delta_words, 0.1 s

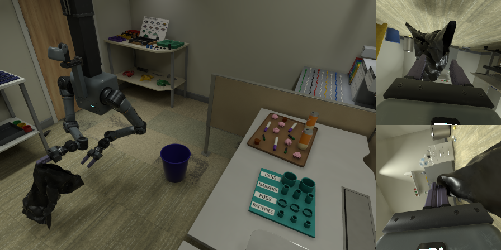R -899 1026 1043, -68 9 -73, 6 100 7, 5. L -734 1243 1264, -48 36 -80, 86 0 -51, 60. Base. Camera 1581, 2 56 83, 100 -4 0

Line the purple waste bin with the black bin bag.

R left 2 away 1 tipaway 0 close 5 L right 18 down 5 near 14 cw 8 B500500500
